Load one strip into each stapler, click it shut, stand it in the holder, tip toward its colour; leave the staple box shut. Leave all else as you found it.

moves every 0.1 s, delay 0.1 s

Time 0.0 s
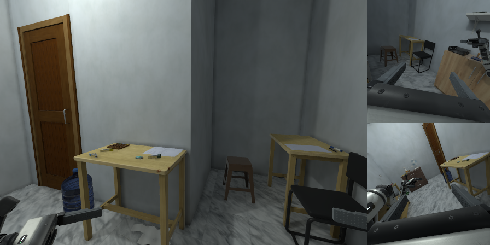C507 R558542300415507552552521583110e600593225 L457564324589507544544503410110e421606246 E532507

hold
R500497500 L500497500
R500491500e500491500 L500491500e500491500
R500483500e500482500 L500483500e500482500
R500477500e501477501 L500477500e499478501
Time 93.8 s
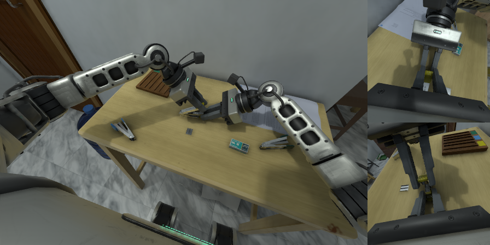C552 R518603342419557514517500599018e586578267 L519592342565575489483500401019e420561314 E518552

hold
R500500500500500500513
hold
hold
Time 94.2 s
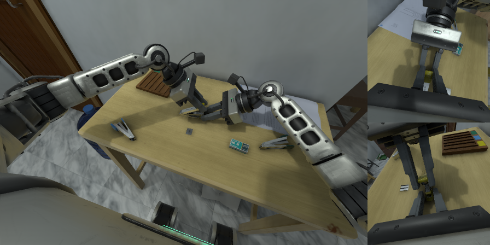C552 R518603342419557514517500599031e587578267 L519592341565575489483500401019e420561314 E518552

hold
R502499500 L500501501
R512493498 L504506500500500503500
R522487496 L507511499501500506500
R527485495 L508513499501500506500
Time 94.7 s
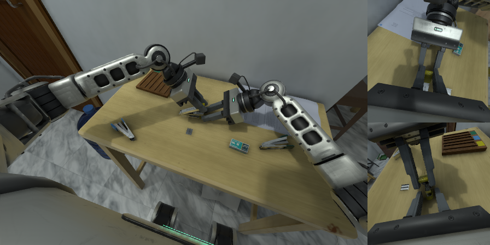C552 R520601341419558514517500599031e588578266 L520594341564576489483500401019e421561315 E518552

R526485495 L507514499501500505500
R515490497 L505513499501500504500
R505497499 L504511499
L502507500500500501500
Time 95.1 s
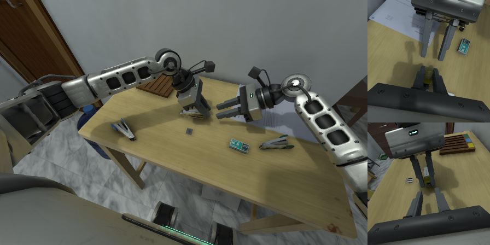C552 R530596339419558514517500599031e594576264 L523599341558581490483500401019e426562317 E518552

L501503500500500500510
L500502500500500500509
L500501500
hold
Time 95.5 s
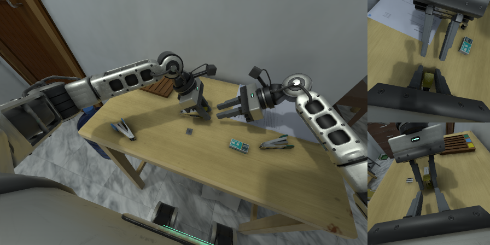C552 R530596339419557514517500599031e594576263 L523601341557582490483500401028e426563316 E518552

L500499500
L496496500
L492493501
L490491502
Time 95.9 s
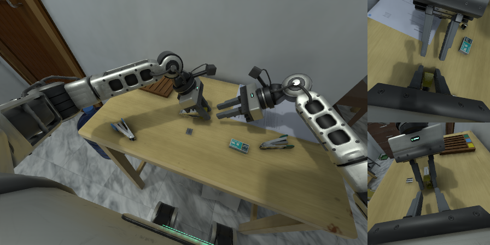C552 R530596339419557514517500599031e594576263 L523600341557582490483500401028e426562316 E518552

L490492502
L494495501
hold
hold
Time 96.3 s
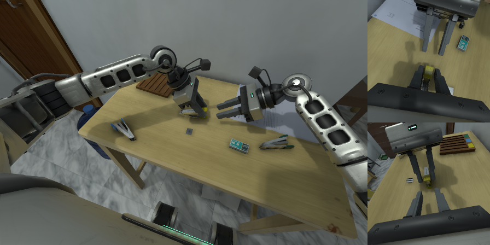C552 R530596339419557514517500599031e594576263 L519597341557582490483500401028e423561316 E518552

hold
L500500500500500500488
hold
hold
hold
